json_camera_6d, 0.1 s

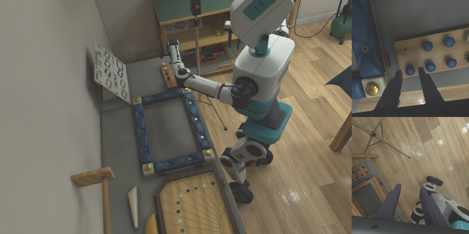R 380 -461 1727, 9 64 76, 92 24 -32, 44. L 12 -260 1751, 10 64 77, -21 -74 64, 38. Base. Camera 1242, -10 -64 -76
{"right": {"position": [0.380, -0.461, 1.727], "rotation": [0.386, -0.731, 0.562, 0.917, 0.242, -0.316], "gripper": 0.044}, "left": {"position": [0.012, -0.260, 1.751], "rotation": [-0.973, 0.223, -0.058, -0.207, -0.739, 0.641], "gripper": 0.038}, "base": [0.000, 0.000, 0.000]}

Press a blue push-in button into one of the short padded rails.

{"right": {"position": [0.380, -0.461, 1.727], "rotation": [0.387, -0.731, 0.562, 0.917, 0.242, -0.316], "gripper": 0.044}, "left": {"position": [0.012, -0.251, 1.761], "rotation": [-0.973, 0.223, -0.057, -0.207, -0.739, 0.641], "gripper": 0.038}, "base": [0.000, 0.000, 0.000]}
